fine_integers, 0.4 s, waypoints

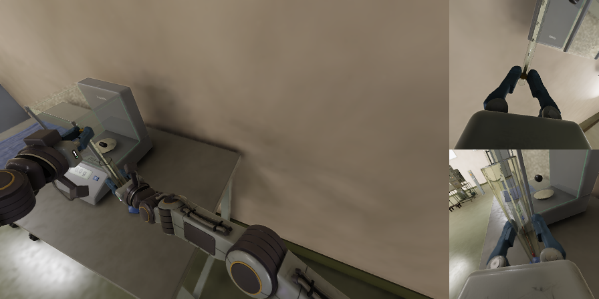R 659 101 1081, 88 47 -9, 47 -88 0, 26. L 647 104 1265, 88 -44 -19, 45 89 1, 10. Base. Camera 232 -37 1527, 62 -32 -72, -46 -89 0
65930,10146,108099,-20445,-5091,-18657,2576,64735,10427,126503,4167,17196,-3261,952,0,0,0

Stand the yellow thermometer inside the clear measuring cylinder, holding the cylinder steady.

65931,10142,108097,-20447,-5086,-18665,2400,64703,10448,120770,4186,17200,-3279,0,-35,1,4
